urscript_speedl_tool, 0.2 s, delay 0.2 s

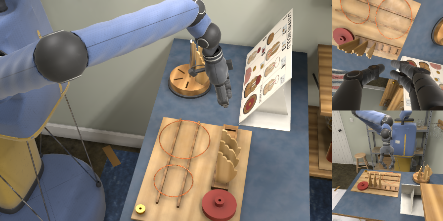R 181 1102 1137, 26 97 1, 0 -1 100, 13, tips 0 -19 177, 15 17 178, -15 17 178. Base. Camera 1353, -1 71 70, 100 1 0

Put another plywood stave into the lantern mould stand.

speedl(in_tool([-0.033, -0.108, 0.079, 0.03, 0.25, 0.29]), a=5)
rq_move(233)
set_thumb([0.000, 0.000, 0.000])
set_index([0.000, 0.000, 0.000])
set_middle([0.000, 0.000, 0.000])
set_base([0.000, 0.000, 0.00])
